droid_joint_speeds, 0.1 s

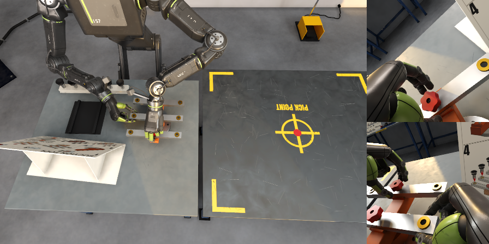R joints 22 20 -57 105 10 -37 90, 431 108 81, 2 84 -54, 100 -2 -1, 13, tips 15 26 124, 15 65 125, 6 45 62, -10 43 56, -22 42 51. L joints 65 53 -81 108 42 -61 58, 515 212 102, 0 0 -100, -99 11 0, 43, tips 15 -18 124, 24 -77 125, 7 -76 125, -10 -40 66, -22 -39 59. Torso joints 414. Base. Camera 897 385 965, -45 -4 -89, -5 100 -3

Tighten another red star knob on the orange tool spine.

[0.00, 0.00, 0.00, 0.00, 0.00, 0.00, 0.00, 1.00, 0.000, 0.000, 0.000, 0.000, 0.000, 0.000, 0.000, 0.000, 0.000, 0.000, 0.000, 0.000, 0.000, 0.000, 0.000, -0.12, -0.56, 0.17, -0.06, -0.46, -1.49, 1.57, 0.62, 0.000, -0.018, -0.003, 0.000, 0.000, 0.000, 0.000, 0.016, -0.005, 0.000, 0.000, 0.000, 0.000, 0.000, 0.000, 0.000, 0.000, 0.000, 0.00]
